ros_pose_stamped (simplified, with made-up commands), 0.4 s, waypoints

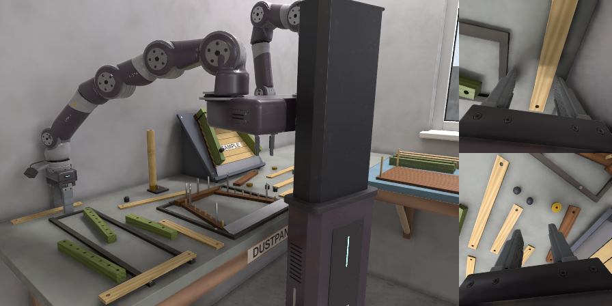R 290 -146 137, -1 0 -100, 55 84 -1, 44. L 457 545 15, 0 1 -100, 96 27 0, 63. Base. Camera -645 655 388, 81 -55 -20, -56 -83 0
right_pose: {position: {x: 0.2899, y: -0.1462, z: 0.1373}, orientation: {x: -0.287, y: -0.958, z: 0.002, w: 0.003}}
right_gripper: {position: 0.0435}
left_pose: {position: {x: 0.4575, y: 0.5451, z: 0.0150}, orientation: {x: -0.602, y: -0.798, z: -0.002, w: 0.002}}
left_gripper: {position: 0.0630}
base: {forward: 0.0000, left: 0.0000, turn_left: 0.000}

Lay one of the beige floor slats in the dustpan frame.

right_pose: {position: {x: 0.2900, y: -0.1459, z: 0.1373}, orientation: {x: -0.287, y: -0.958, z: 0.002, w: 0.003}}
left_pose: {position: {x: 0.4575, y: 0.5454, z: 0.0157}, orientation: {x: -0.602, y: -0.798, z: -0.001, w: 0.002}}
left_gripper: {position: 0.0152}
base: {forward: -0.0001, left: -0.0003, turn_left: 0.000}
